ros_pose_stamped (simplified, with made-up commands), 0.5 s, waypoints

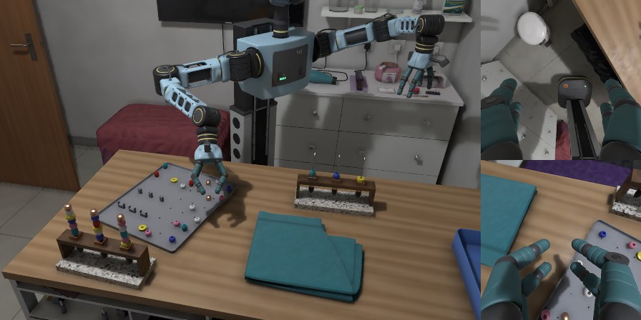R 421 -618 977, 54 -36 -76, -56 -83 -1, 27, tips 19 -22 131, 19 22 131, -19 21 131, -19 -21 131. L 561 184 1140, 0 0 -100, 0 -100 0, 112, tips 19 66 131, 19 -66 131, -19 -66 131, -19 66 131. Base. Camera 1225 -1138 1657, -67 53 -52, 62 78 0
right_pose: {position: {x: 0.4213, y: -0.6177, z: 0.9767}, orientation: {x: 0.897, y: -0.273, z: 0.333, w: 0.098}}
right_gripper: {position: 0.0274}
right_thumb: {thumb_x: 0.0186, thumb_y: -0.0218, thumb_z: 0.1311}
right_index: {index_x: 0.0186, index_y: 0.0219, index_z: 0.1311}
right_middle: {middle_x: -0.0186, middle_y: 0.0214, middle_z: 0.1309}
right_ring: {ring_x: -0.0186, ring_y: -0.0215, ring_z: 0.1311}
left_pose: {position: {x: 0.5614, y: 0.1843, z: 1.1395}, orientation: {x: -1.000, y: -0.001, z: 0.001, w: 0.001}}
left_gripper: {position: 0.1117}
left_thumb: {thumb_x: 0.0186, thumb_y: 0.0661, thumb_z: 0.1310}
left_index: {index_x: 0.0186, index_y: -0.0661, index_z: 0.1310}
left_middle: {middle_x: -0.0186, middle_y: -0.0661, middle_z: 0.1310}
left_ring: {ring_x: -0.0186, ring_y: 0.0661, ring_z: 0.1310}
base: {forward: 0.0000, left: 0.0000, turn_left: 0.000}

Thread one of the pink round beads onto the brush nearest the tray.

right_pose: {position: {x: 0.3793, y: -0.7211, z: 0.9111}, orientation: {x: 0.895, y: -0.275, z: 0.335, w: 0.104}}
right_gripper: {position: 0.0275}
right_thumb: {thumb_x: 0.0186, thumb_y: -0.0217, thumb_z: 0.1312}
right_index: {index_x: 0.0186, index_y: 0.0222, index_z: 0.1312}
right_middle: {middle_x: -0.0186, middle_y: 0.0213, middle_z: 0.1309}
right_ring: {ring_x: -0.0186, ring_y: -0.0214, ring_z: 0.1311}
left_pose: {position: {x: 0.5615, y: 0.1841, z: 1.1396}, orientation: {x: -1.000, y: -0.001, z: 0.000, w: 0.000}}
base: {forward: 0.0001, left: 0.0000, turn_left: 0.000}
